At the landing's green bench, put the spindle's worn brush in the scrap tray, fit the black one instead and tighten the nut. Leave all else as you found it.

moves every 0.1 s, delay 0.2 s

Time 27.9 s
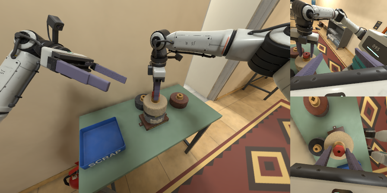C541 R517584351500600501478501402054e575513303 L483537311591532474490457410128e393558273 E493541

R500500500500502500460
R501500500500500500490
R501500500500500500490
R501500500500496500490
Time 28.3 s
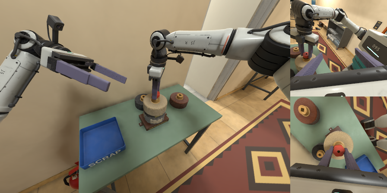C541 R516584350500600500468500405042e575513303 L483537311591532474490457410128e393558273 E493541

R501500500500475500500
R501500500500454500500
R501500501500445500500
R501500501500443500500
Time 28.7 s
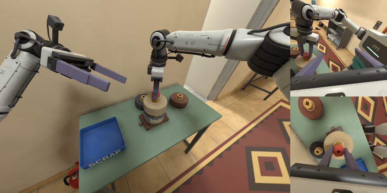C541 R516584350500600500504500400042e575514304 L483537311591532474490457410128e393558273 E493541

R501500501500442500500
R501500501500443500500
R500500501500443500500
R500500502500443500500
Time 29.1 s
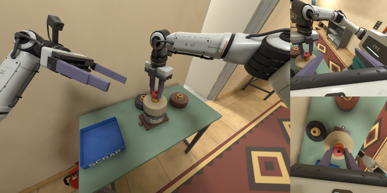C541 R517584350500600500579500439042e576517305 L483537311591532474490457410128e393558273 E493541

R500500502500443501500
R500500502500443501500e501502500
R500500502500442500500
R499500502500442501500
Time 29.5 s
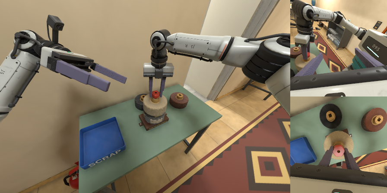C541 R517583350500600500598500521042e576518305 L483537311591532474490457410128e393557273 E493541

R499500502500443501500
R499500501500443501500
R499500501500443501500
R499500501500443500500
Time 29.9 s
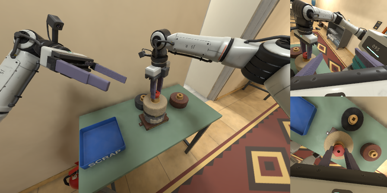C541 R517583350500600500547500588042e577520305 L483537311591532474490457410128e393557273 E493541

R498500501500443500500
R498500501499443500500
R499500500499442500500
R499500500500442500500e500500500
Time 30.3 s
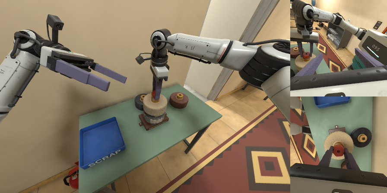C541 R517583350500600500473500596042e577522305 L483537311591532474490457410128e393557273 E493541

R499500500500443500500
R499500500499443500500
R499500500500442500500
R499500499500446500500
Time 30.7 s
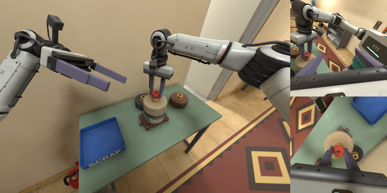C541 R517583351500600500405500531042e577523306 L483537311591532474490457410128e393557273 E493541

R500500499499467500500
hold
R500500499500498500500
hold
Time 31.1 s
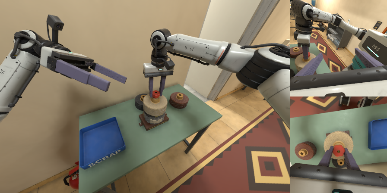C541 R517583351500600500402500480042e577524306 L483537311591532474490457410128e393557273 E493541

hold
R500500499500500500512
hold
hold
R500500500
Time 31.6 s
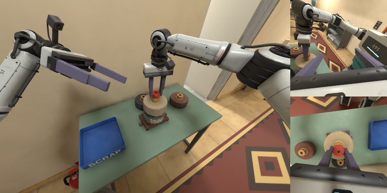C541 R517583351500600500402500479042e577524306 L483537311591532474490457410128e393557273 E493541

R500500501500505500500
R500500501500525500500
R500500500500546500500
R500500500500555500500
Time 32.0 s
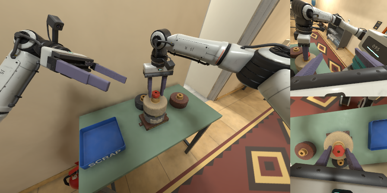C541 R517583350500600500401500487054e577524306 L483537311591532474490457410128e393557273 E493541

R500500500500557500500e500494499
R500500500500557500500
R500500500500557500500
R500500500500557500500
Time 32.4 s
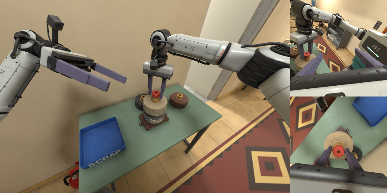C541 R517583351500600500424500565054e576522305 L483537311591532474490457410128e393557273 E493541

R500500500500557500500
R500500500500557500500
R500500500500557500500
R500500500500557500500
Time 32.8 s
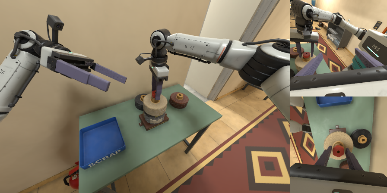C541 R517583350500600500500500600054e576521305 L483537311591532474490457410128e393557273 E493541

R500500500500557500500
R500500500500557500500e501493498
R500500500500557500500
R499499500500557500500
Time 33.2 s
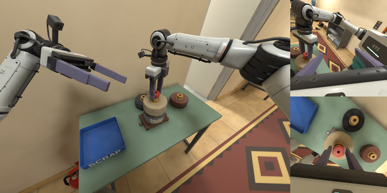C541 R517583350500600500569500572054e576520305 L483537311591532474490457410128e393557273 E493541

R500500500500558500500
R500500500501558500500
R500500500500557500500
R500500500500557500500
